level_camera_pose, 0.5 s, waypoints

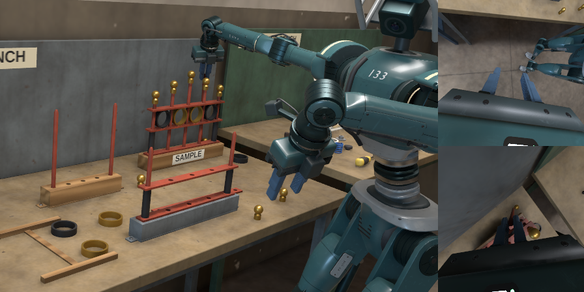R -7 405 2219, -4 94 35, 93 -10 36, 11. L 165 377 1025, -12 89 44, 84 -14 52, 44. Base. Camera 700, 3 29 96, 99 -12 0
R498601805496594535593490536011 L541594506488589544584486552044 B500500500

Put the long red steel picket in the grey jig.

R503601808497593536594490533000
